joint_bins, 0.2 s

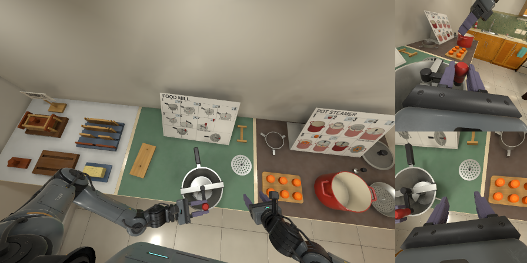R joints 15 78 -90 143 21 -52 -128, 240 -226 235, 47 18 -86, 35 -94 0, 60. L joints 25 38 -123 103 47 12 -156, 159 -34 184, 35 -93 -14, -94 -35 0, 31. Torso joints 697. Base. Camera 215 11 942, 36 7 -93, 20 -98 0

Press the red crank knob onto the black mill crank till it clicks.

128 128 128 128 128 128 128 163 130 130 128 133 127 126 126 57 128 128 128 128
